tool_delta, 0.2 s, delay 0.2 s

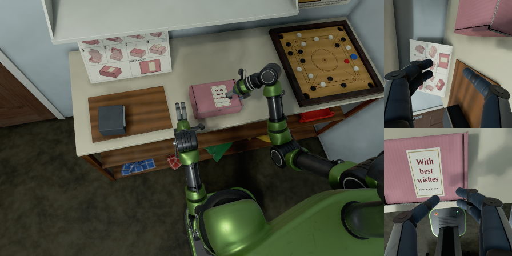R 296 1004 564, -4 99 16, 97 0 23, 30, tips 0 -24 145, 12 23 146, -12 23 146. L 39 988 470, -12 35 93, 13 93 -33, 55, tips 0 37 146, 12 -35 146, -12 -36 146. Base. Camera 1900, 8 93 37, 100 -9 0

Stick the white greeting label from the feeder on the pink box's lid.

R500560474499520501515t500492500i500508500m500508500 L500500500500500500501t500499500i500500500m500500500 B500500500
